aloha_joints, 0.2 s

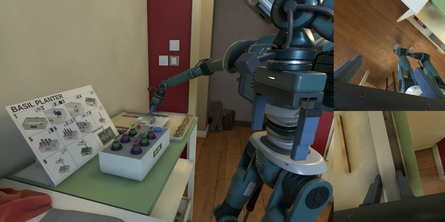R joints 37 79 -61 61 92 -41 3, 431 -685 25, 39 -17 -91, -41 -91 0, 29. L joints 98 91 -70 138 113 -108 51, 253 329 293, 0 -1 -100, 0 -100 1, 110. Torso joints 474. Base. Camera 490 643 447, -12 -95 -30, -99 12 0
[1.717, 1.589, -1.215, 2.417, 1.967, -1.891, 0.895, 1.00, 0.645, 1.386, -1.058, 1.068, 1.613, -0.707, 0.060, 0.27, 0.474, 0.000, 0.000, 0.000]

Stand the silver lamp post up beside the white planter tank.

[1.717, 1.591, -1.215, 2.418, 1.967, -1.891, 0.893, 1.00, 0.660, 1.420, -1.048, 1.111, 1.594, -0.738, 0.067, 0.18, 0.474, 0.000, 0.000, 0.000]
